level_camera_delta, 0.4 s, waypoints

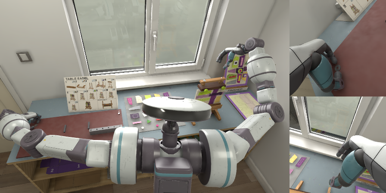R 601 676 1148, -34 94 -4, -13 0 99, 76, tips 21 10 153, 30 106 155, 6 106 154. L -846 1104 875, 0 100 0, -26 0 -97, 16, tips 24 -32 133, 26 -83 135, 9 -54 93. Base. Camera 1112, 1 67 75, 100 -2 0

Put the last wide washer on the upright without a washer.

R500500500500500500499t500500500i500500500m500500500 L500501500500500500492t500495500i500506501m500500500 B500500500
